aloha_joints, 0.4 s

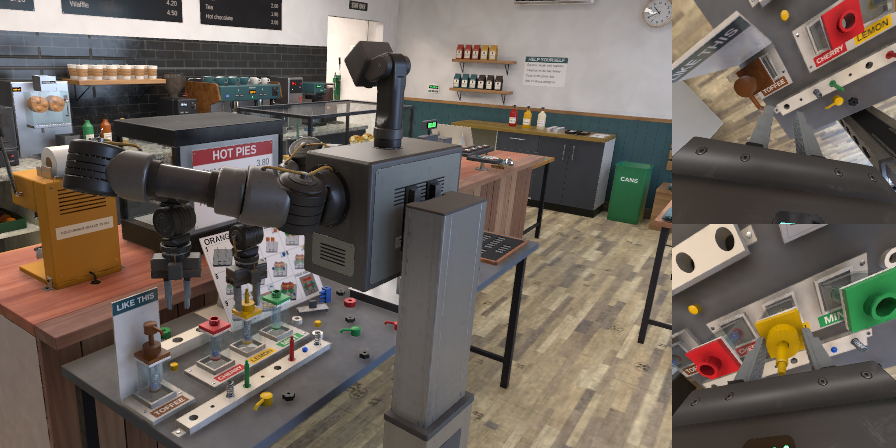R joints 90 -13 -122 79 -58 6 9, 475 50 158, 0 0 -100, -10 -100 0, 49. L joints 106 49 -119 130 -71 -2 -51, 403 322 273, 0 1 -100, -63 -78 -1, 28. Torso joints 910. Base. Camera -676 1013 856, 62 -73 -29, -75 -66 3
[1.856, 0.859, -2.076, 2.269, -1.239, -0.041, -0.889, 0.26, 1.578, -0.226, -2.134, 1.373, -1.018, 0.112, 0.157, 0.45, 0.910, 0.000, 0.000, 0.000]

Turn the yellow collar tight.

[1.842, 0.856, -2.079, 2.263, -1.232, -0.055, -0.894, 0.26, 1.578, -0.224, -2.157, 1.381, -0.986, 0.109, -0.790, 0.45, 0.916, 0.000, 0.000, 0.000]
